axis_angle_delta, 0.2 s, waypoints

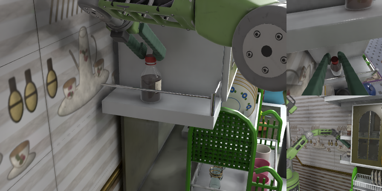R 633 597 148, 81 -4 -58, -5 -100 1, 30. Camera -291 288 432, 87 31 -39, 33 -94 -1

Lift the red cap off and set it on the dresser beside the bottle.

position: 0.3 0.0 -1.8; rotation: -0.07 0.15 0.99 9.1; gripper: 1.9
